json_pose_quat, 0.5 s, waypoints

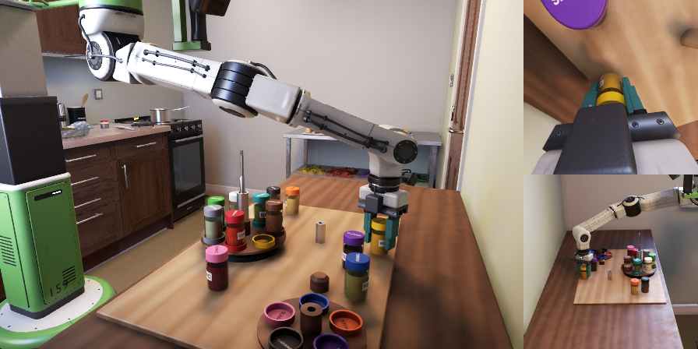R 963 105 45, 0 1 -100, -90 43 0, 41. Base. Camera 1017 -684 386, -39 89 -24, 92 40 -1
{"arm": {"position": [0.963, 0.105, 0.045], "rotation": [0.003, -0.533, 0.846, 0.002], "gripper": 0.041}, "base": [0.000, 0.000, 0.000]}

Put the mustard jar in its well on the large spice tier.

{"arm": {"position": [0.955, 0.102, 0.092], "gripper": 0.031}}
